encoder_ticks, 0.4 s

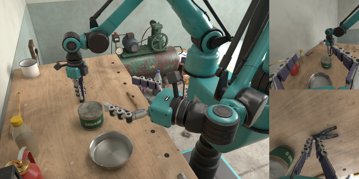R joints 7 44 132 0 90 -150, 617 -247 40, 0 0 -100, -59 -80 0, 11. L joints 23 19 152 86 75 94, 532 120 291, 61 -79 -7, -79 -62 5, 116. Torso joints 197. Camera 649 543 619, -28 -76 -59, -94 35 1
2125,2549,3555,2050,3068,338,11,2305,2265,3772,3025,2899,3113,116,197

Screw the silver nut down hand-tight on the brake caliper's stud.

2125,2550,3556,2050,3068,415,8,2305,2265,3772,3025,2899,3114,116,197
